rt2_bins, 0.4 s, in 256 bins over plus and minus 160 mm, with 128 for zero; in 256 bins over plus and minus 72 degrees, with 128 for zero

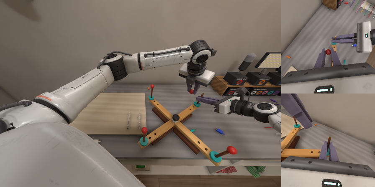R 706 -3 124, 42 78 -46, 88 -47 0, 9. L 646 53 202, 46 -11 -88, -23 -97 1, 23. Base. Head 36 40. Camera 139 49 529, 62 44 -64, 58 -81 0

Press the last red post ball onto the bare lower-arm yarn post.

0 128 128 128 128 128 128 254 154 92 135 127 126 121 255 128 128 128 128 128
